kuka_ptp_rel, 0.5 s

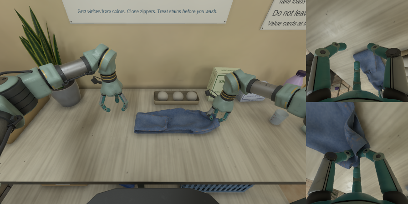R joints 85 43 -99 72 -114 89 -96, 588 -323 899, 2 5 -100, 16 -99 -5, 7, tips 0 -15 145, 10 3 145, -8 4 147. L joints 88 29 -85 80 -131 114 18, 581 173 999, 0 0 -100, 100 9 0, 60, tips 0 38 147, 33 -19 147, -33 -19 147. Torso joints 408. Base. Head 0 42. Camera 111 -1 1449, 74 0 -67, 0 -100 0

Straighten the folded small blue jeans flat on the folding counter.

R: PTP_REL {A1 2.47, A2 3.67, A3 0.27, A4 0.94, A5 0.68, A6 1.04, A7 -2.73}
R: GRIP(3.5)
L: GRIP(60.0)
